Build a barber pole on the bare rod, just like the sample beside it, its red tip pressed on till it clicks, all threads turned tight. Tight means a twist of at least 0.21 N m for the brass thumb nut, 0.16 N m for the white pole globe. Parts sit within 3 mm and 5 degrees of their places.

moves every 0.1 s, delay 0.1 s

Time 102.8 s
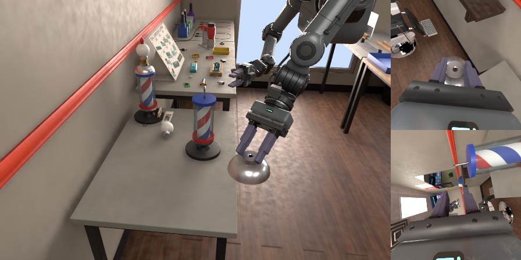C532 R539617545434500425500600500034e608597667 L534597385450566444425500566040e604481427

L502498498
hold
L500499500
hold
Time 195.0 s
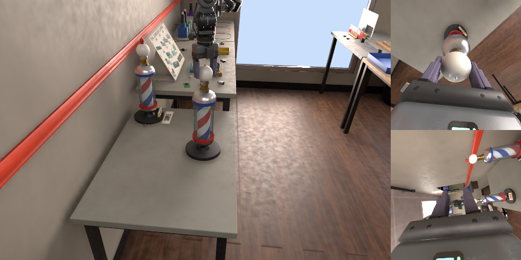C532 R512567687434500425500600500034e579548809 L510605530500600500589500546065e568496556

hold
hold
L500500500500478500500
L500500500500456500500
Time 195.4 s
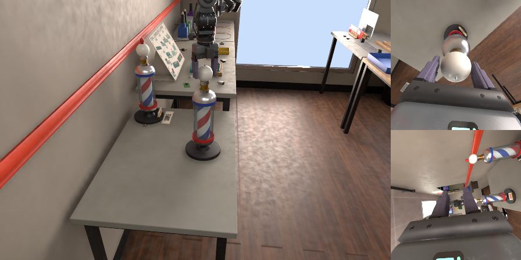C532 R512567687434500425500600500034e579548809 L510605530500600500586500550074e568496556

L500500500500448500500e499498500
L500500500500447500500
L500500500500448501500
L501501500500448500500
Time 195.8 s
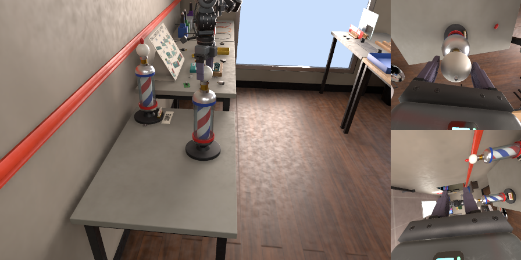C532 R512567687434500425500600500034e579548809 L510605530500600500525500597074e568496556

L500500500500447500500
L499500500500447500500
L500500500500448500500
L500500500500448500500
